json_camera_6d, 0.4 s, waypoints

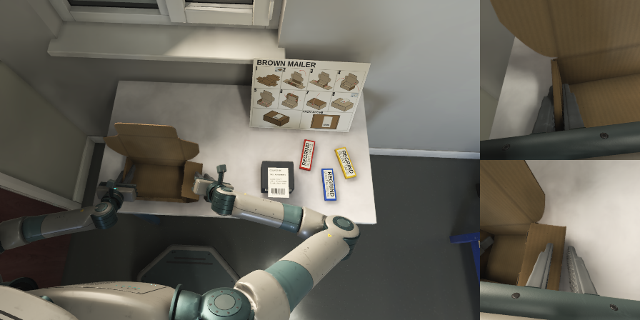R -145 61 1138, -38 -24 89, 88 21 43, 26. L -435 33 1201, 3 -58 82, 100 8 1, 10. Base. Camera 1969, 0 -33 -94
{"right": {"position": [-0.145, 0.061, 1.138], "rotation": [0.289, -0.948, -0.132, 0.878, 0.208, 0.432], "gripper": 0.026}, "left": {"position": [-0.435, 0.033, 1.201], "rotation": [0.070, -0.815, -0.576, 0.997, 0.076, 0.013], "gripper": 0.010}, "base": [0.000, 0.000, 0.000]}

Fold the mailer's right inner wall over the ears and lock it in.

{"right": {"position": [-0.199, 0.040, 1.136], "rotation": [0.298, -0.880, -0.369, 0.928, 0.177, 0.326], "gripper": 0.026}, "left": {"position": [-0.436, 0.033, 1.208], "rotation": [0.074, -0.776, -0.626, 0.997, 0.062, 0.040], "gripper": 0.009}, "base": [0.000, 0.000, 0.000]}
